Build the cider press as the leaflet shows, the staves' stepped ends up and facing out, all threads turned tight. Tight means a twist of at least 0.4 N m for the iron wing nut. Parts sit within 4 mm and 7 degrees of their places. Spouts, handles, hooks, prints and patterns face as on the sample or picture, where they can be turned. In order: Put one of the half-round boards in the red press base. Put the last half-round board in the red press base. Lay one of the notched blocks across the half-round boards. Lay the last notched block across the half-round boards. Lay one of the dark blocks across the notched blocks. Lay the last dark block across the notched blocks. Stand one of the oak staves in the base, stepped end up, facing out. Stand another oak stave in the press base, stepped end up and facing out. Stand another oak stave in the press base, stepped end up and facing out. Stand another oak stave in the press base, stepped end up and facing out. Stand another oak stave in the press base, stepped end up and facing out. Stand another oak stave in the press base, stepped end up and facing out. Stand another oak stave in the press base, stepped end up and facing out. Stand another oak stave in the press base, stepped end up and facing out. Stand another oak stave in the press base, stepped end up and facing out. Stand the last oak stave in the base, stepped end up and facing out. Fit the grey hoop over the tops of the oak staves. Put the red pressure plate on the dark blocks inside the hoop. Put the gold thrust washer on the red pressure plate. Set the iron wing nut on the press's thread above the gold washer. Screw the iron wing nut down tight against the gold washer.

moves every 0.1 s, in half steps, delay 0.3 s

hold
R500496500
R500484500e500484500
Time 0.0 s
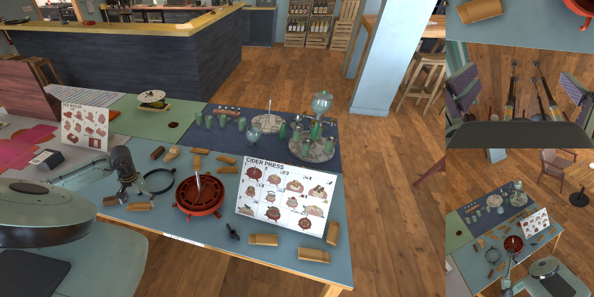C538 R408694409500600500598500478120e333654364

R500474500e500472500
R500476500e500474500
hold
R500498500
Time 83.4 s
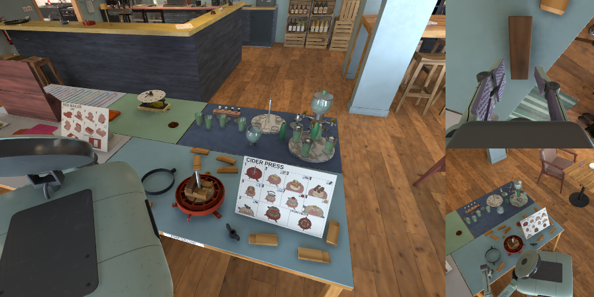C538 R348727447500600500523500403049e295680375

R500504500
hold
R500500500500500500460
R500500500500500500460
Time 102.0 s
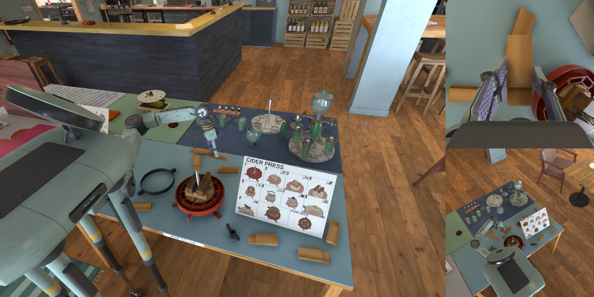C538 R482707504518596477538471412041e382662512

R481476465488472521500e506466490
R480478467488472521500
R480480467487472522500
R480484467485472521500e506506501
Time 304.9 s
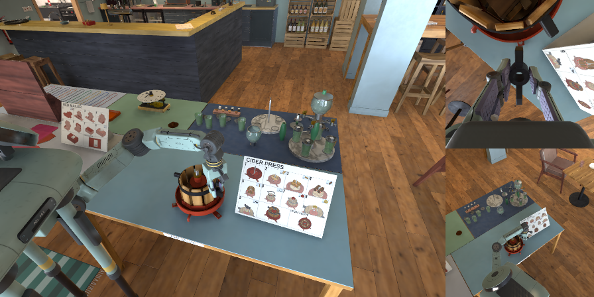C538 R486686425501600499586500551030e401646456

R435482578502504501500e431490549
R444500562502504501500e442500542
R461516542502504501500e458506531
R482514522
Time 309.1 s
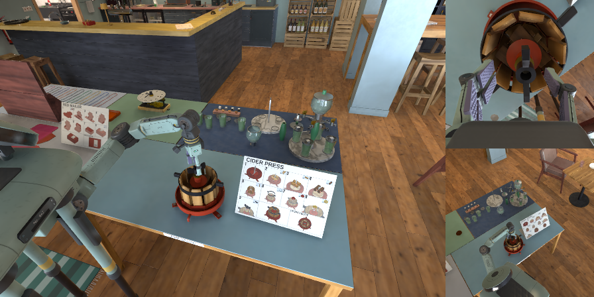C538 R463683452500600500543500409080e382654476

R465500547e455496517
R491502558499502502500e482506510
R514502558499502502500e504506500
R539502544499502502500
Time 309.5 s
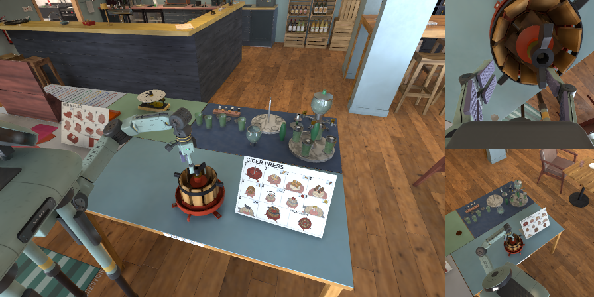C538 R454683456500600501542500409080e371652480

R555502526500502500500
R561502499
R553502474503502499500
R535500453
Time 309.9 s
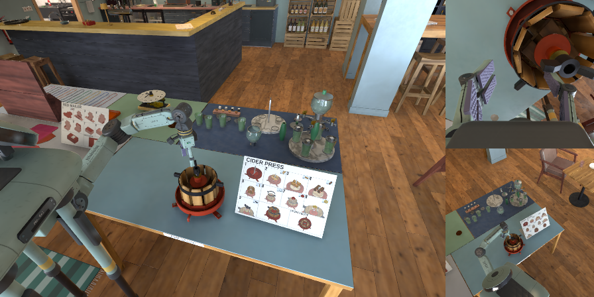C538 R458683467499600499540499408080e376653478

R516500442501502498500e517492487
R488502442e493492500
R464502451500502500500e474494512
R447500475
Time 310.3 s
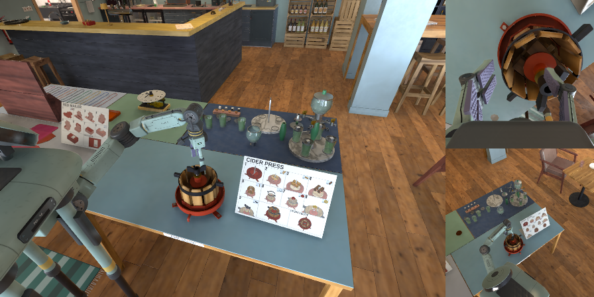C538 R468684461500600500539500408080e384652474

R442500500500502500500
R447502526497504501500
R462500547
R489502557499502502500
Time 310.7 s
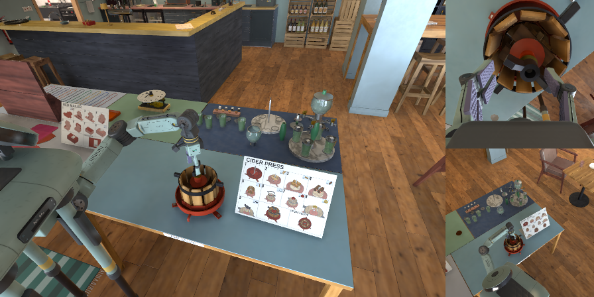C538 R460684453500600501538501407080e376652478

R511500560
R535502547500502500500e525498489
R552502529e543494479
R560502501502502501500e554496472
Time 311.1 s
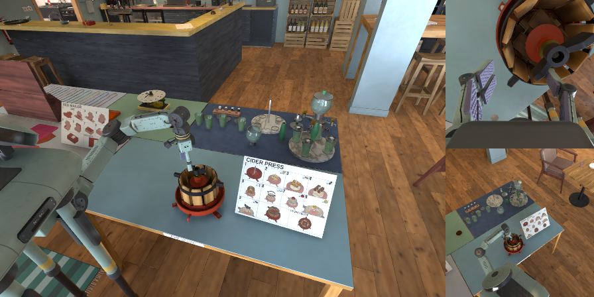C538 R454684462500600500536500407080e372654481

R557502476e555498470
R538502455501502498500e539496477
R518500443501502498500
R490500443501502498500
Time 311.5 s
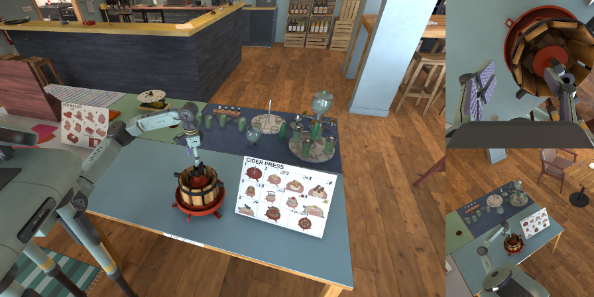C538 R465685466499600500535500406080e382654475

R467500450
R450502475500502500500
R442502496
R447500522497504501500e450500526
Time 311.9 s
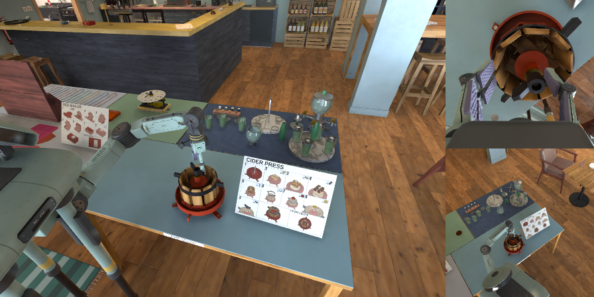C538 R467685455500600500533500406080e382653475

R460500544
R484502558499502502500
R504502559
R510502538
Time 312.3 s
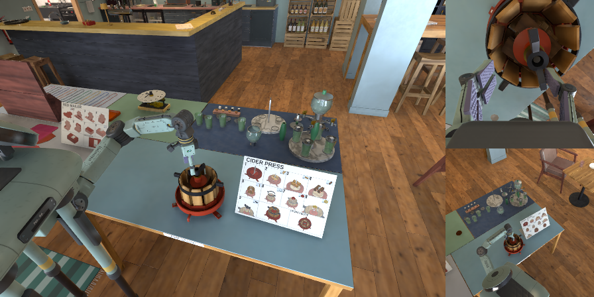C538 R456685456501600500531500405080e372654480

hold
hold
hold
hold
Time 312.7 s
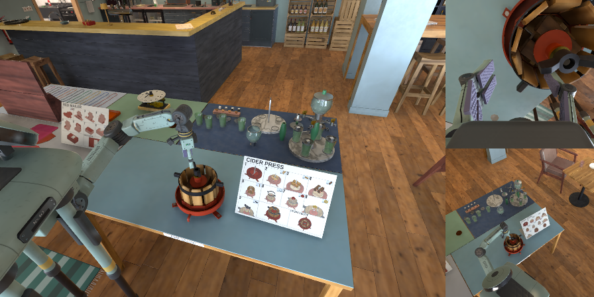C538 R455685465500600499531499405080e372655481

R522500511500498500500
R543500519500496500500
R551502508500494500500
R549502488501492498500e543492475
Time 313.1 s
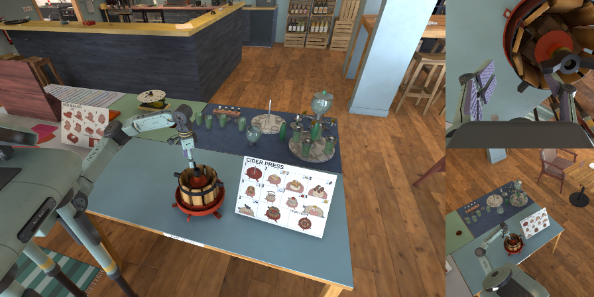C538 R456685466500600500531500405080e373655480

R540500468501492498500e535490477
R526500453501494498500e526494483
R505502445500494500500e510494492
R486502445500494500500e495496501
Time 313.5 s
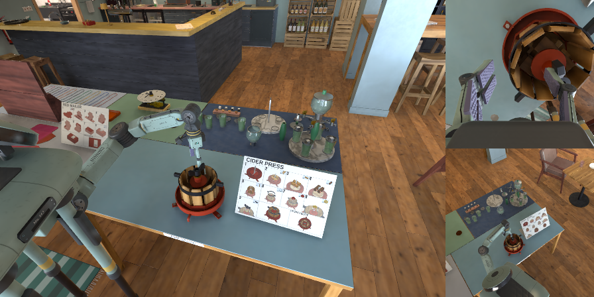C538 R466686466500600500535500407080e382654475

R466500456500494500500
R449500472500494500500
R441500493500494500500
R451500508500494500482
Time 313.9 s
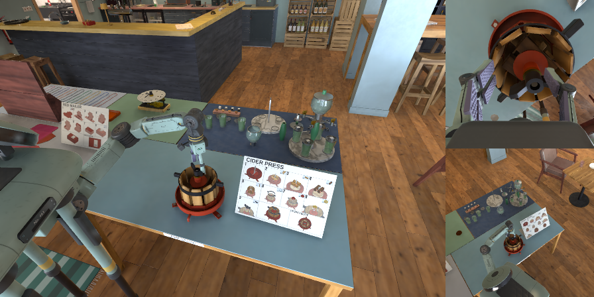C538 R466686454500600500540500408080e382653475

R489500503
R531502488499498502462
R550508479e545496476
R548514482500500500460e539498477
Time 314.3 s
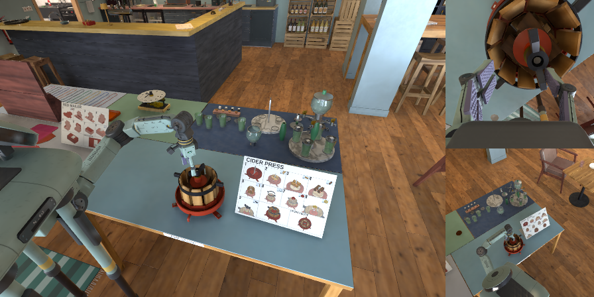C538 R456686453501600501544500410076e375654479

R528510489500500500460
R509502496500500500460
R500500500501500498463
R500500500
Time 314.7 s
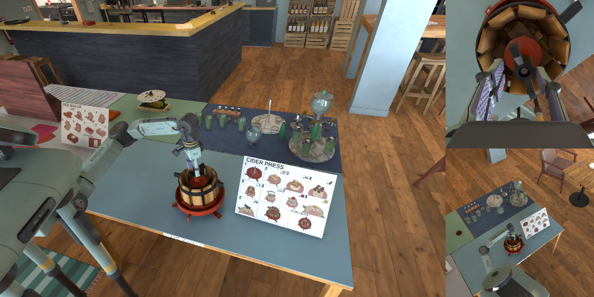C538 R465688449500600500544500410042e383654475

hold
hold
hold
R500500500498506499500
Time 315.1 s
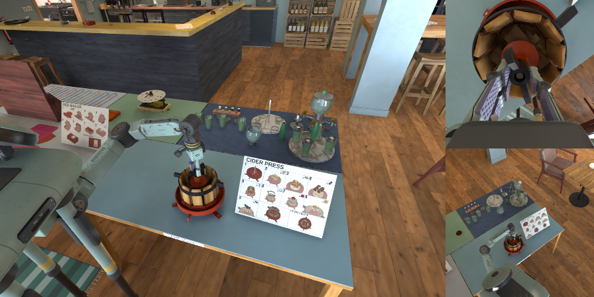C538 R465688449500600501544501410030e383654475

R500500500498542499500
R500500500500580500500
R500500500500598500500e503510502
R500500500500600500500e497488498
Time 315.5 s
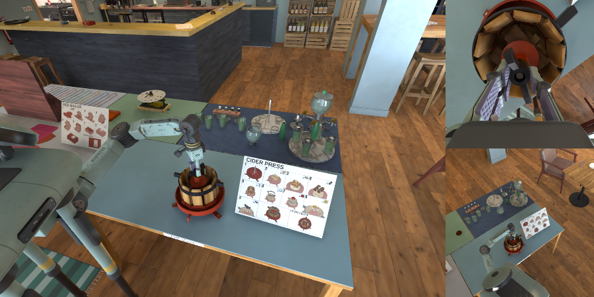C538 R465688449500600500539500408029e383655475

R500500500500598500500e496492500
R500500500500600500500
R500500500500602500500e499504502
R499500502500600500500e494488499
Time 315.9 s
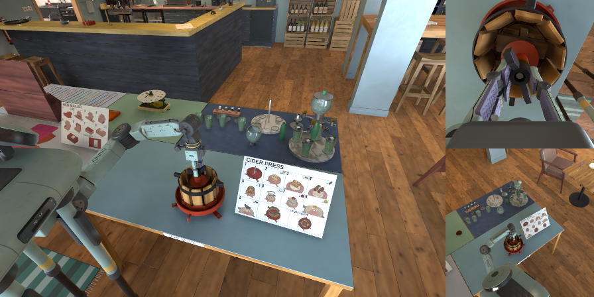C538 R465688449500600500460501408029e383655475

R499500502500602500500
R499500502500600500500e501508503
R499500502500602500500e498492499
R499500502500592500500e496492500
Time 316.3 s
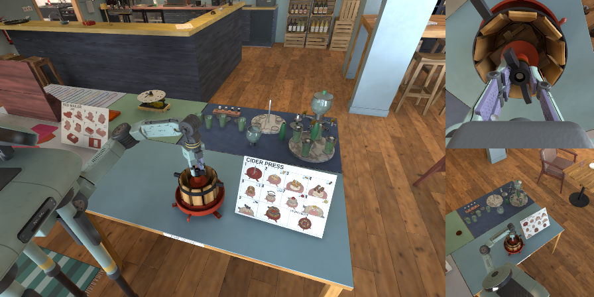C538 R465688449500600500412500452029e383656475

R499500502500558500500
hold
hold
R499500502500500500500
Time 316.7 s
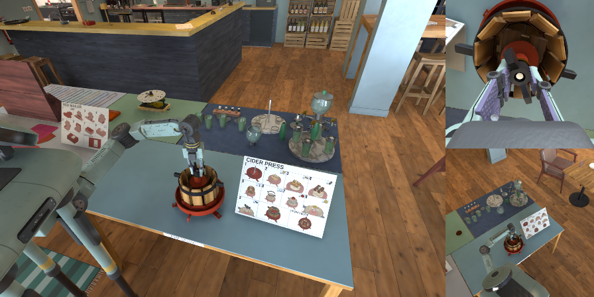C538 R465688449500600500402500520029e383655475

hold
R499500502502506501500
R501500503502544501500
R501500503500584500500e501496498
R501500503500602500500e494488499
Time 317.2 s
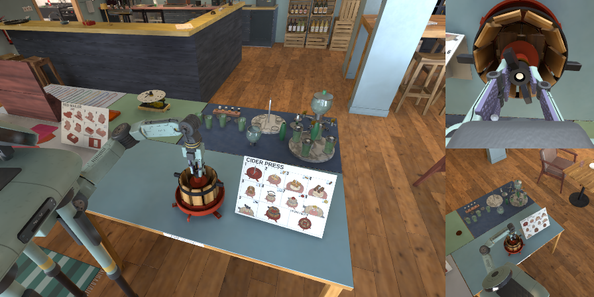C538 R465688449500600500403500525029e383656475

R501500503500606500500e500498500
R501500503500608500500
R501500503501598498500e505516503
R501498503501562498500
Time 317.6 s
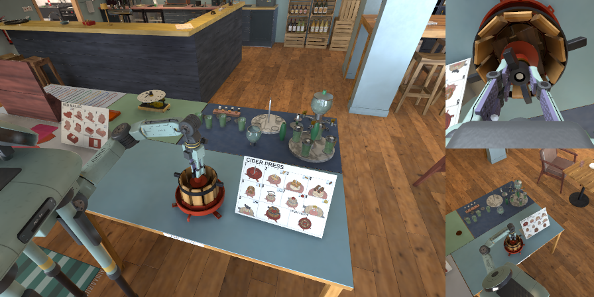C538 R465688449500600500435500576029e383656475

R502498501500522500500
hold
hold
R502498501501528498500e500498500
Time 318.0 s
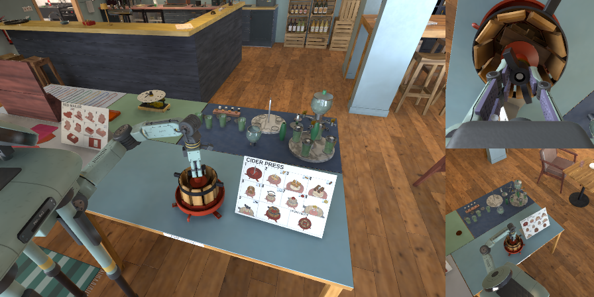C538 R465688449500600500488500599029e384658476

R502498501501554498500e495482497
R502498501500540500500
hold
hold
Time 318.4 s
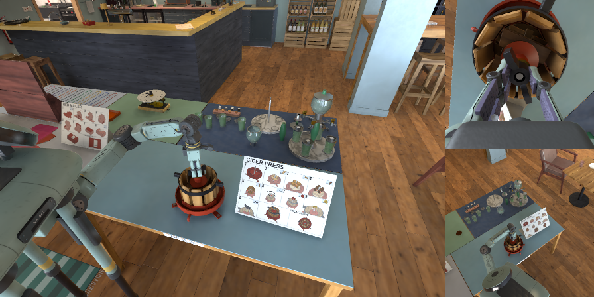C538 R465688449500600500503500600029e384657476

R502498501501484498500
R502498501501472498521e497488498
R502498501501478498500
hold
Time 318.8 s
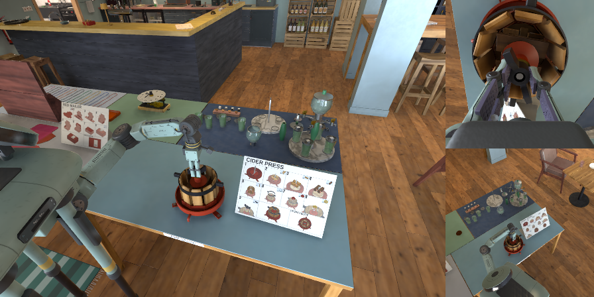C538 R465688449500600500513500599029e384656475

hold
hold
hold
hold
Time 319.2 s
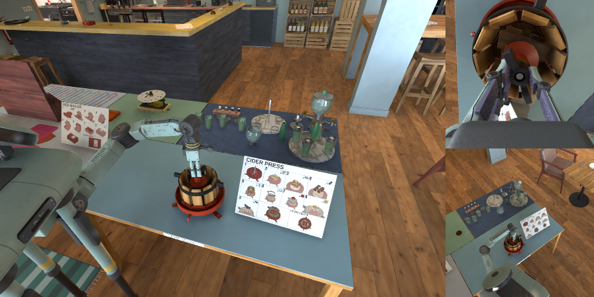C538 R465688449500600500501500600031e383655475

hold
R500498500
R500480500
R500460500
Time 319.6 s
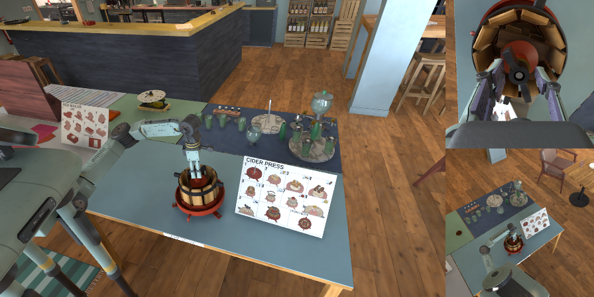C538 R465688449501600500501500600050e383655475

R500454500500496500500
R500462500500484500500
R500478500499452502500e497476489
R500494500499420502500e492476493
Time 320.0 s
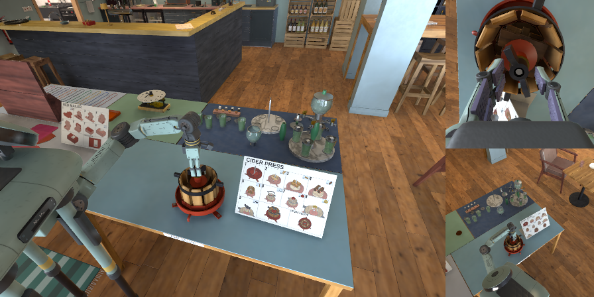C538 R465682449501600500500500600050e384652474

R498500499500406500500
R498500499500402500500e489478496
R500500500500402500500
R500500500500404500500e491478492
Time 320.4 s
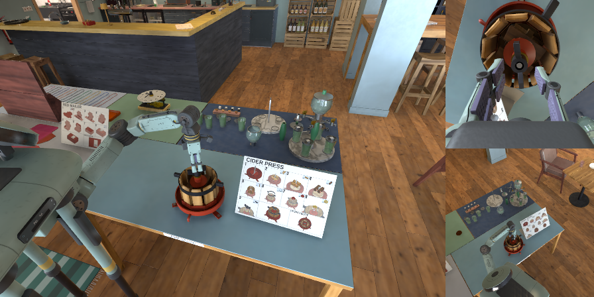C538 R465678449500600500458500591050e383648472

R500500500500400500500
R500500500500402500500
R500500500500400500500e500498500
R500500500500400500500
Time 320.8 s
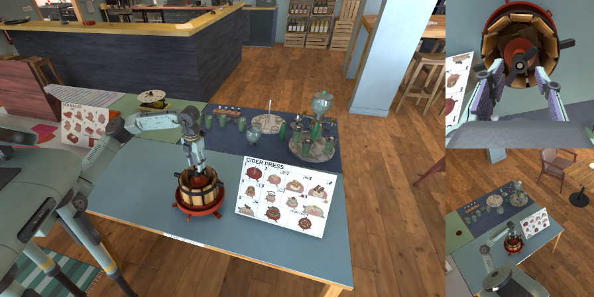C538 R465679449500600500408500540050e381643470

R500500500500402500500e502504501
R500500500500402500500
R501500498500400500500e503504499
R500500500500402500500
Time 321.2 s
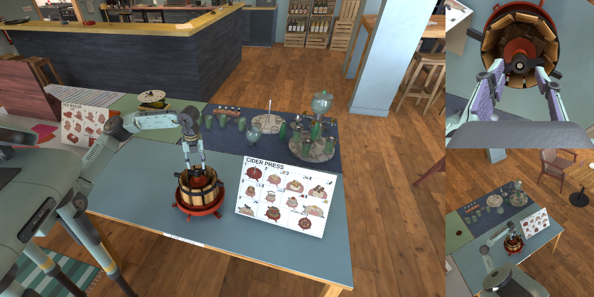C538 R465679449500600500406500467050e381642470

R500500500499402502500
R500500500499402502500e503506502
R501500498500402500500
R500506500500408500496
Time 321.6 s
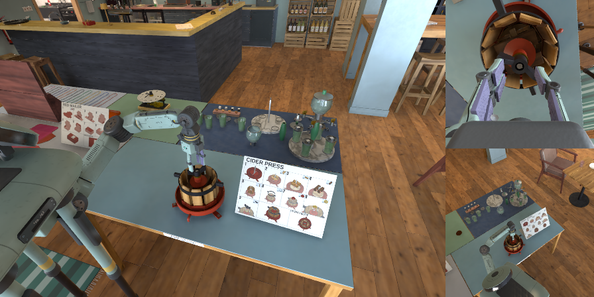C538 R465679449500600500453500412050e381642470

R500528500500444500500
R500550500500480500500
R500548500
R500528500
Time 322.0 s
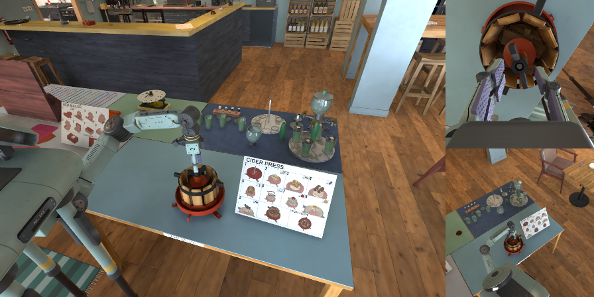C538 R465680449500600500519500402047e381643470

R500510500
hold
hold
R500500500500500500460
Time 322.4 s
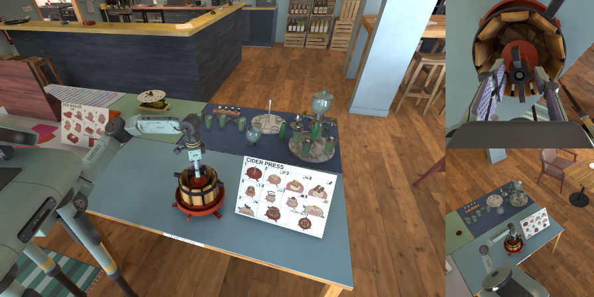C538 R465688449500600500522500403047e380646473

R500500500500500500460
R500500500500500500460
R500500500500500500460
hold
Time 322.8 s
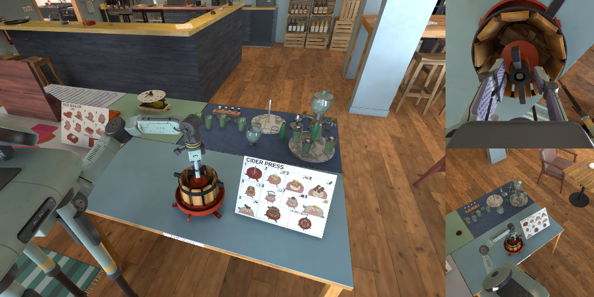C538 R465688449500600500522500403041e380646473

hold
hold
hold
hold
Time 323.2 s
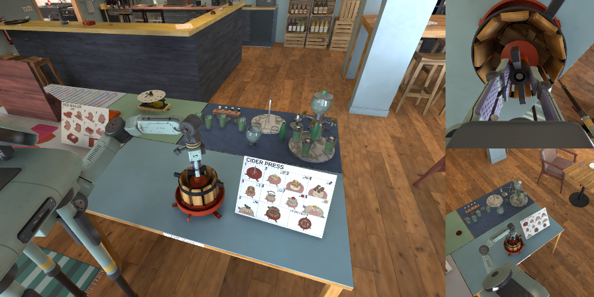C538 R465688449500600500522500402030e380646473

hold
R500500500500528500500e500500500
R500500500500554500500
R500500500500564500500
R500500500500560500500e501514505
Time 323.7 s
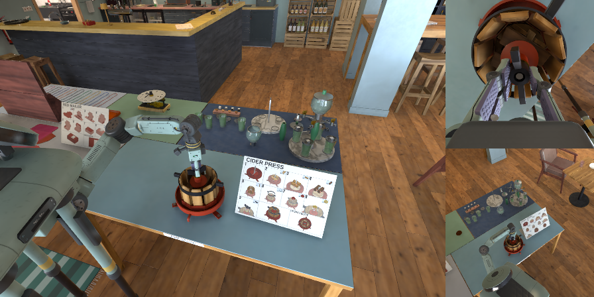C538 R465688449500600500520500402030e380646473

R500500500500538500500
R500500500500514500500
hold
hold
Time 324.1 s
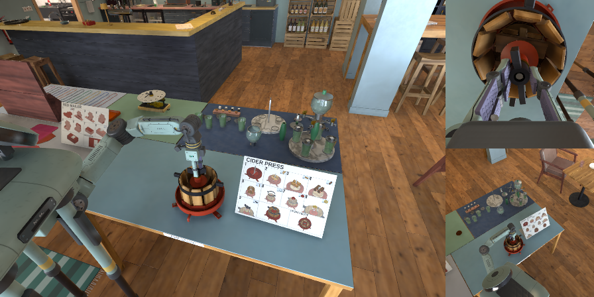C538 R465688449500600500477500403030e381648473

R499500502500542500500
R499500502500574500500e504516505
R502500501500554500500
R503500499501524498500
